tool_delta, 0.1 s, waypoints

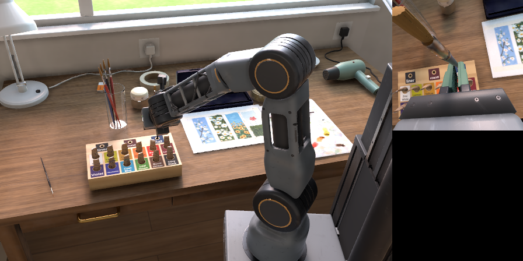R -93 675 921, -17 71 68, 97 0 25, 6. Base. Camera 794, 2 61 79, 100 -3 0

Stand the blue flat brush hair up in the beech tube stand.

R496500504500500500494 B500500499
